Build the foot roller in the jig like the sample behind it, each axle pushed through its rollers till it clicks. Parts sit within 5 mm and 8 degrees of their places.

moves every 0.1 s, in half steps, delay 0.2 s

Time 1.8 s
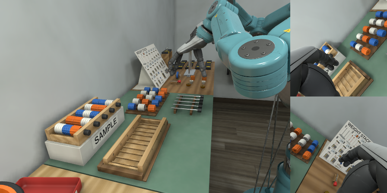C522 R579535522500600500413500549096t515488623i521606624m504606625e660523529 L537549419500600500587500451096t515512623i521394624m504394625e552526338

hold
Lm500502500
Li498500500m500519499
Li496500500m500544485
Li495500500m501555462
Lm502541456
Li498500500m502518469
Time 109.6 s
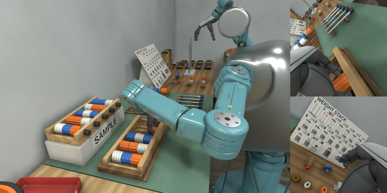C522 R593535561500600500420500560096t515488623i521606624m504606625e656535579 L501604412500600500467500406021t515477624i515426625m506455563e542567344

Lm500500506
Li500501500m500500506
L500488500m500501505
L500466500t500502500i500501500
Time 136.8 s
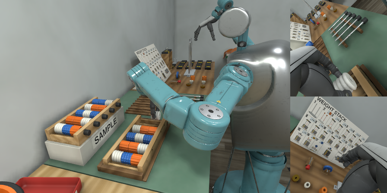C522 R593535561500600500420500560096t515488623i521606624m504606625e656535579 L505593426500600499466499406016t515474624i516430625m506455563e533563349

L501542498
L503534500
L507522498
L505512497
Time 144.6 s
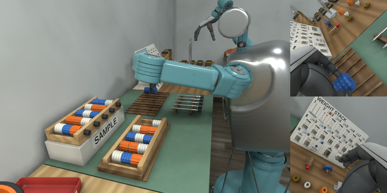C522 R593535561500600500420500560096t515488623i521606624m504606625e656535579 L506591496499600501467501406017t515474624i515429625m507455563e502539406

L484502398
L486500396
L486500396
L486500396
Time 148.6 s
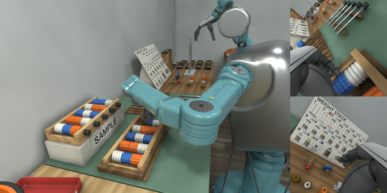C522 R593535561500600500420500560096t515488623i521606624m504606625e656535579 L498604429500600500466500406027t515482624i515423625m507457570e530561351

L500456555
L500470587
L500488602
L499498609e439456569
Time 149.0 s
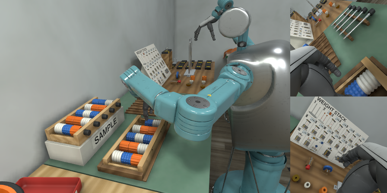C522 R593534561500600500420500560096t515488623i521606624m504606625e656535579 L498596432499600500466500406027t515483624i515424625m507457574e525558354

L498500611
L498500611
L499502612
L498502614
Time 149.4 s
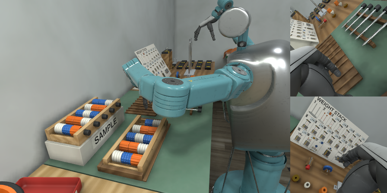C522 R593534561500600500420500560096t515488623i521606624m504606625e656535579 L498593457500600500465500406027t515483624i515424625m507457574e513549370

L498500614e467472603
L498500611e476476603
L498500611e483484604
L499502612e489492609
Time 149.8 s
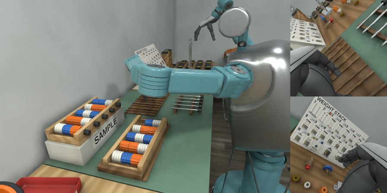C522 R593535561500600500420500560096t515488623i521606624m504606625e656535579 L498594481500600500465500406027t515483624i515424625m507457574e503543391

L498502614500498500500e498496611
L496500612e506502610
L498500611e514508614
L497500605e522512607
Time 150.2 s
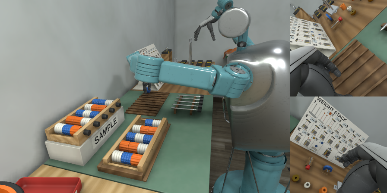C522 R593535561500600500420500560096t515488623i521606624m504606625e656535579 L497594506501600499466499406027t515483624i515424625m507457574e501541415

L497502597e528518600
L499500578e530514583
L499500554502500501500e526510562
L497500531
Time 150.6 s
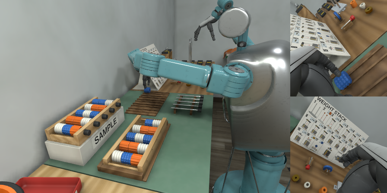C522 R593535561500600500420500560096t515488623i521606624m504606625e656535579 L497594528501600499466499406027t515483624i515424625m507457574e505544439

L500500513
hold
hold
hold
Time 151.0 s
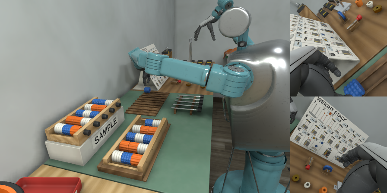C522 R593535561500600500420500560096t515488623i521606624m504606625e656535579 L497594536501600500466500406027t515483624i515424625m507457574e510545448

hold
L497520500
L497540500
L498548499
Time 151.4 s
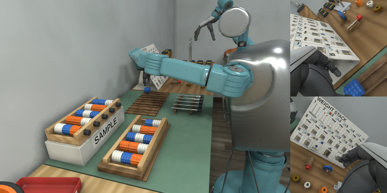C522 R593535561500600500420500560096t515488623i521606624m504606625e656535579 L497594536500600500466500406027t515483624i515424625m507457574e509545448

L498540499
L498524499502500501500
L500508500
hold
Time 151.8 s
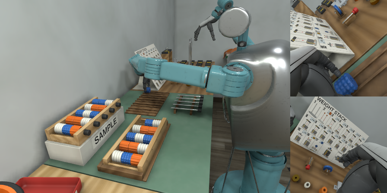C522 R593535561500600500420500560096t515488623i521606624m504606625e656535579 L497603536500600500466500406027t515483624i515424625m507457574e509550448

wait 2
L500500500t500498500i500503500
Lt500495500i500505500
hold
Li500505500
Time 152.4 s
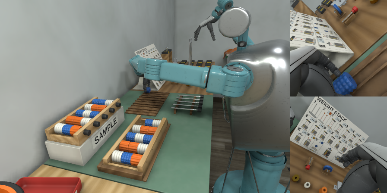C522 R593535561500600500420500560096t515488623i521606624m504606625e656535579 L497604536500600500466500406027t515482624i515424625m507457574e508551447

Lt500497500i501500500
Lt500497500
Lt500497500i500499500
Lt500497500
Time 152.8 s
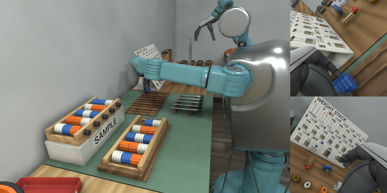C522 R593535561500600500420500560096t515488623i521606624m504606625e656535579 L497604536500600500466500406020t515478624i515428625m507457574e508551447

Lt500497500
Li500505499
Lt501489498i502513498m500500498
Lt502482495i503520495m500500497
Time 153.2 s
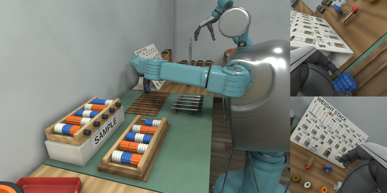C522 R593535561500600500420500560096t515488623i521606624m504606625e656535579 L497604536500600500466500406018t515475624i515426625m507457574e508551447

L500496500t502481494i503520495m500500497
L500476500t501479494i502520495m500500497
L501452496t501480494m500500497
L499440473m500500497e492458469
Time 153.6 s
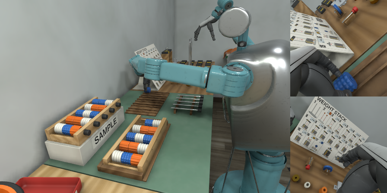C522 R593535561500600500420500560096t515488623i521606624m504606625e656535579 L497603536500600500466500406015t516473624i516429625m507457571e508551447

L496444446t502480494i503520494m500500497
L493466418500500503500
L493488403502500504500m500500497
L493498394502500504500e476488386
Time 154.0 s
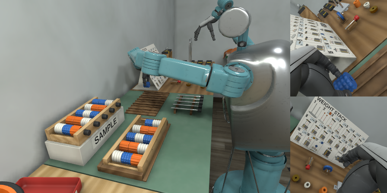C522 R593535561500600500420500560096t515488623i521606624m504606625e656535579 L496591528499600501466500406015t515474624i515429625m507457567e506543441

L493500394500500503500e487490392
L493500394500500503500m500499498e496494394
L493500394e503500395
L493498394500500503500
